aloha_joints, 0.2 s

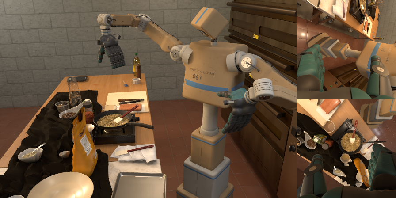R joints 6 120 90 -60 96 91, 374 -566 524, 0 0 -100, 0 100 0, 156, tips 0 -96 181, 43 93 184, 14 93 184, -14 93 184, -43 93 184. L joints 19 66 111 -55 104 -74, 338 267 391, -30 -68 -67, -35 -57 74, 156, tips 0 97 180, 43 -93 183, 14 -93 183, -14 -93 183, -43 -93 183. Torso joints 738. Camera 1466 777 953, -68 -62 -38, -67 75 -3
[0.331, 1.152, 1.936, -0.965, 1.816, -1.297, 1.00, 0.000, 0.097, 0.180, 0.043, -0.093, 0.183, 0.014, -0.093, 0.183, -0.014, -0.093, 0.183, -0.043, -0.093, 0.183, 0.109, 2.098, 1.562, -1.042, 1.678, 1.596, 1.00, 0.000, -0.096, 0.181, 0.043, 0.093, 0.184, 0.014, 0.093, 0.184, -0.014, 0.093, 0.184, -0.043, 0.093, 0.184, 0.738]

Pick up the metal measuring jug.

[0.328, 1.098, 1.915, -0.970, 1.830, -1.320, 1.00, 0.000, 0.097, 0.180, 0.043, -0.093, 0.183, 0.014, -0.093, 0.183, -0.014, -0.093, 0.183, -0.043, -0.093, 0.183, 0.110, 2.097, 1.563, -1.043, 1.679, 1.597, 1.00, 0.000, -0.096, 0.181, 0.043, 0.093, 0.184, 0.014, 0.093, 0.184, -0.014, 0.093, 0.184, -0.043, 0.093, 0.184, 0.738]
